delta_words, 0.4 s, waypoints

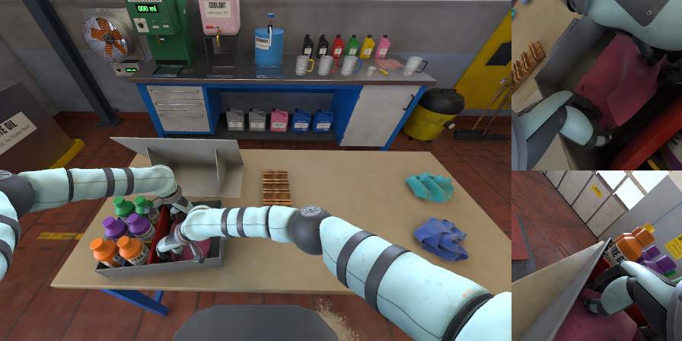R -260 624 228, -13 99 -1, -99 -13 -9, 14, tips 13 27 104, 18 53 105, 3 54 105. L -272 623 356, -47 88 -4, -88 -47 -8, 24, tips 13 -21 105, 18 -58 105, 3 -58 105. Base. Head 0 45. Camera 1503, 0 72 69, 100 0 0

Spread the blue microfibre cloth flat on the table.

R right 1 up 12 near 1 tipaway 0 open 6t500495501i500504500m500503500 L right 2 up 12 ccw 1 open 2t500502500i500499500m500499500 B500500500
